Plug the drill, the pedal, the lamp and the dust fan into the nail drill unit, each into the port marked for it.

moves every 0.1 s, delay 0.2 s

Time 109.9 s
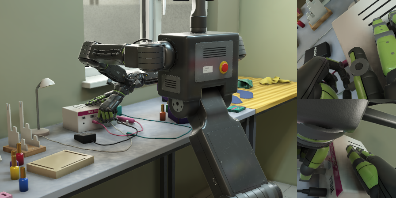C511 R453626800476594476408469474030t555604575i527645595m505653602r483646596l461623585e560575813 L456633777502600509573492568000t518462606i523447608m506455563r490457556l478459551e445549731

L501499499
Rl498495506
Lt500494497i497506496m500500502r500501502l500500501
Lt499501499i496497498m500501506r500501503l500501503
Rm503488512l498495505 Lt499506502i497491500m500503509r500502508l500501505
Rr506472522 Lt499507502i498490500m500501509r500501505l500501504
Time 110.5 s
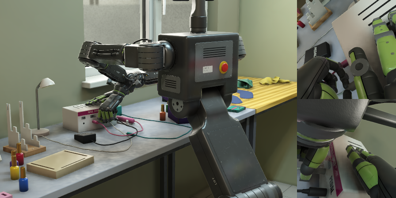C511 R453626800475594476408469474030t555604575i527645595m505653602r483646596l461623585e560575813 L456633777502600509573492568000t518463606i520446608m506455564r490458557l478459552e445549731

Rm502488512 Lt500506501m500501504
Rl498495504 Lt500502499i499498500m500499503r500500502l500500502
hold
Rl499495505 Lr500500502
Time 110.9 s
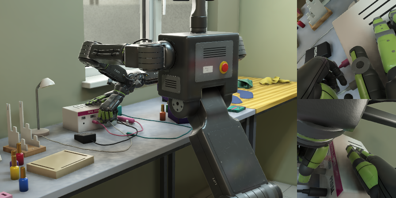C511 R453626800476594476408469474031t555604575i527645595m504654602r482646596l460623585e560575813 L456633776503600508573492568007t518469607i518436608m506457573r490459563l478460556e445549731

Rl499494506 Lr500500502l500500501
L500499499
L501492497
R509524490 L504484493l501501502
R509520491 L512478484499500500500
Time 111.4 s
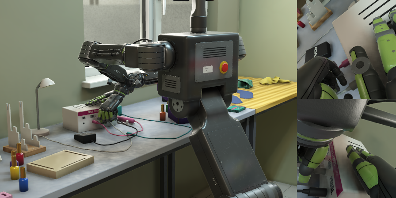C511 R453626800476594476408469474031t555604575i527645595m504653602r482646596l460623585e560575813 L456633776503600508573493568007t518469606i518437608m506457574r490459566l478460558e445549730

R508515493 L521475476l501501501
R507509495m503488511 L530478470498498500500
R507503496m503489510l498495505 L536484467496497501500
R506496498r506475518 L539492467495498501500e509495510
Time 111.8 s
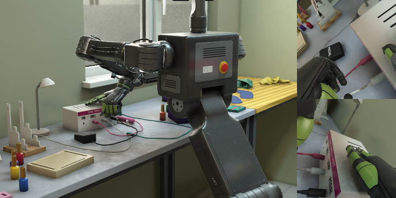C511 R453625801478594475408471474030t555604575i527645595m504652604r482644599l460621587e559574813 L463623769502600508573493568007t518469606i518437608m506457574r490459566l479461560e443543728

R504490500r506475517l499498502 L540498469496498501500e514495515
R498486497r506480514l501503497 L535508474497498501500
R489484493m500503498r504483510l501506495 L527517481497498500500
R477487489m498508493r502494504l501505495 L515519489
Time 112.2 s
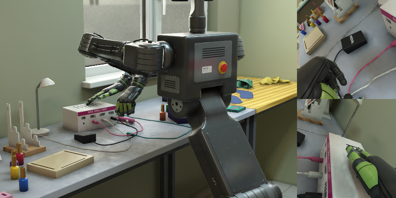C511 R453620801484595474407477472025t555604575i527645595m507642612r486632609l459617591e557570814 L479621755500600502571498571007t518469606i518437608m506457574r490459566l479461560e445540731

R469490486m497509491r500503499 L505516495
R468493487m498507493r496519487 L500509498
R473495489r495518486
R482497491m500502498r496516486
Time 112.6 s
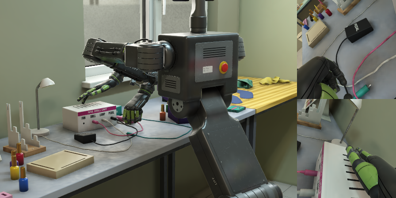C511 R443615797487596474407480471029t555604575i527645595m505650605r487625615l460622586e546566809 L485629751501600500570500572007t518469606i518437608m506457574r490459566l479461560e449546735

R489498494r498508492
R496499498r499504495
R500499499
hold
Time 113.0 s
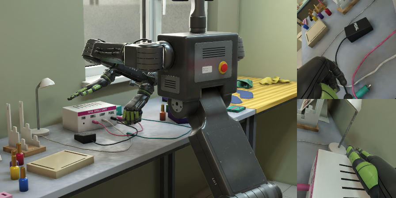C511 R435615793488596474407480471031t555604575i527645595m505654602r483644599l460622586e536565801 L485629751501600500570499572007t518469606i518437608m506457574r490459566l479461560e449547735

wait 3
L502499499
hold
hold
L501499500
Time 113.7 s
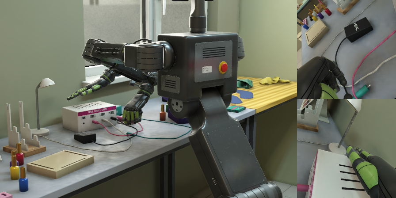C511 R435615793488596474407480471031t555604575i527645595m505654602r482645597l460622586e536565800 L485629751501600500570499572007t518469606i518437608m506457574r490459566l479461560e449547735

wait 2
L499504501500497500500
L496509502500494501500
L496513502500493501500
L497515502500492500500
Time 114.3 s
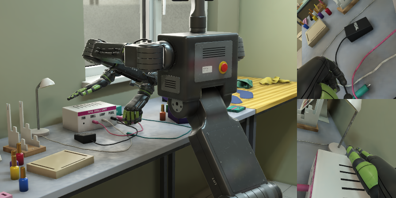C511 R435615793488596474407480471031t555604575i527645595m505654602r482645597l460622586e536565800 L484630752501600500567499574007t518469606i518437608m506457574r490459566l479461560e449548735

L498514501
L500513500
L501511500
L502509499
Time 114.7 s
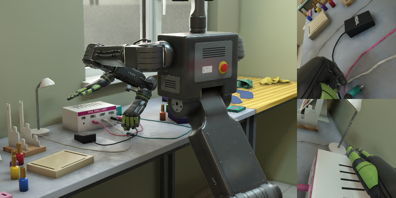C511 R435615793488596474407480471031t555604575i527645595m505654602r482645597l460622586e536565800 L483636753501600500561500579007t518469606i518437608m506457574r490459566l479461560e449552735

L502506498
L503505497
L505503496
L506502495
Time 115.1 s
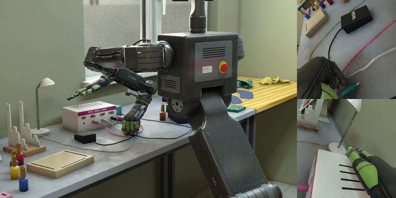C511 R435615793488596474407480471031t555604575i527645595m505654602r482645597l460622586e536565800 L483640752501600500561500579007t518469606i518437608m506457574r490459566l479461560e450555735

L507501495t499500500
L507500494
L507501494t498500500
L506501495t498500500
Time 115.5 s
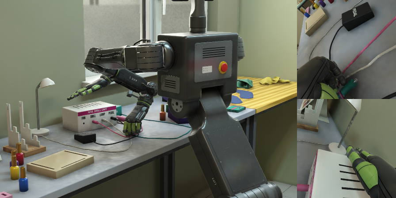C511 R435615793488596474407480471031t555604575i527645595m505654602r482645597l460622586e536565800 L485641751500600500561500579007t519469606i518437608m506457574r490459566l479461560e450556735

L506501495500499500500
L505502496
Lt497500500
Li499499501
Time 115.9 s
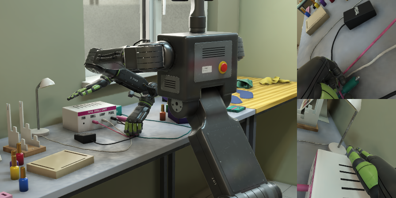C511 R435615793488596474407480471031t555604575i527645595m505654602r482645597l460622586e536565800 L486642750500600501561500580007t519469606i518438607m506457574r490459566l479461560e451556736

hold
hold
Li499498501
hold
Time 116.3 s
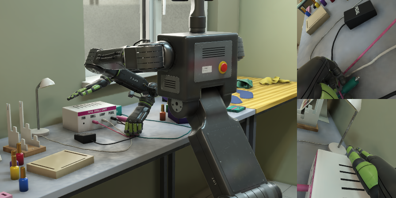C511 R435615793488596474407480471031t555604575i527645595m505654602r482645597l460622586e536565800 L486642750500600500561500580007t518469606i518438608m506457574r490459566l479461560e451556736

hold
L502500498500499499500t498502501i498497501
L499498499500498499500t498503501i498496501
L497498501500498500500i498496501
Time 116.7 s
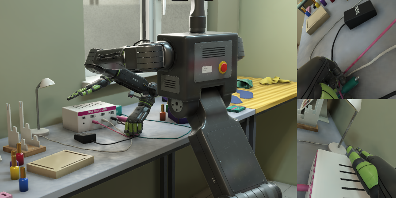C511 R435615793488596474407480471031t555604575i527645595m505654602r482645597l460622586e536565800 L486642750500600500561500579007t517469606i518437608m506457575r490459566l479461560e451556736

L496498503
L495499503t500502500
L495500503
Lt501501500
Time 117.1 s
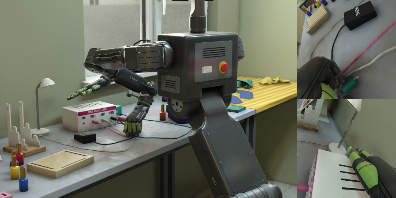C511 R435615793488596474407480471031t555604575i527645595m505654602r482645597l460622586e536565800 L485641751500600500559500580010t516471607i517434608m506457575r490459566l479461560e450556735

hold
Lt502498499i500503498m500500499
Lt502495498i501506497m500500497r500500498l500500498
Lt502492497i502508496r500500497
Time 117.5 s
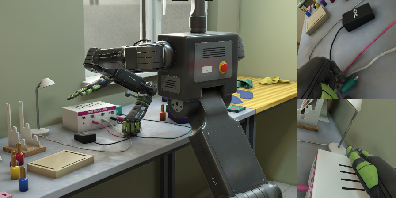C511 R435615793488596474407480471031t555604575i527645595m505654602r482645597l460622586e536565800 L483641752500600500559500581012t516472607i517433609m506457575r490459566l479461560e450556735

Lm500500497l501500497
Lt500503502i499497502m500500502r500500502l500500501
Lt500505502i498494503r500500502
Lt500506503
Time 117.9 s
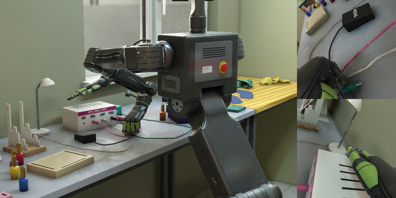C511 R435615793488596474407480471031t555604575i527645595m505654602r482645597l460622586e536565800 L483641752500600500559500581003t517466604i519440605m506457571r490460564l479461557e450556735

Lr500500501l500500501
Lt501503501
hold
hold
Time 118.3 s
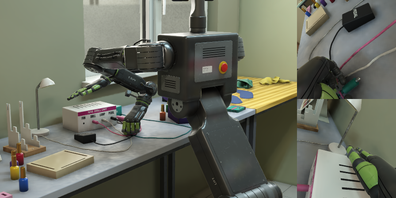C511 R435615793488596474407480471031t555604575i527645595m505654602r482645597l460622586e536565800 L483641752500600500559500581010t517471607i517435608m506457574r490460566l479461559e449556735

hold
hold
hold
hold
